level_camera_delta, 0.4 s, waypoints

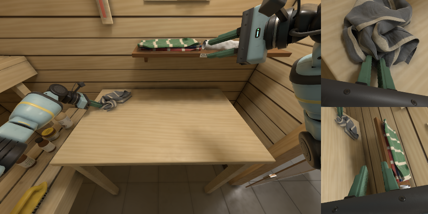R 158 86 359, -64 40 66, 1 -85 52, 28. L -392 445 515, 50 74 45, 67 0 -74, 13. Base. Head 0 42. Camera 1263, 0 67 74, 100 0 0

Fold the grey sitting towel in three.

R499500502 L499505500499500501493 B500500500 E499500
